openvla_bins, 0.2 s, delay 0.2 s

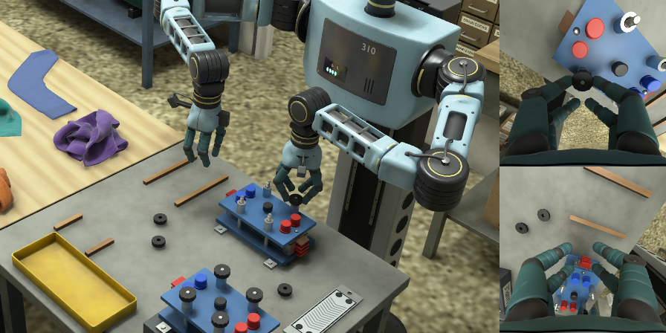R -103 -28 1711, -9 81 58, 39 -51 77, 27, tips 18 -22 131, 19 22 131, -19 22 131, -19 -21 131. L 102 56 1685, -9 81 58, -99 -13 3, 24, tips 18 20 131, 19 -20 131, -19 -11 128, -19 11 129. Base. Camera 1125, 9 -81 -58

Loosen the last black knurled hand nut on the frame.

128 128 128 128 128 128 64 128 128 128 128 128 128 128 128 128 128 128 128 124 130 124 136 54 74 18 128 130 129 128 125 130 128 124 129 128 132 129 128 128 128
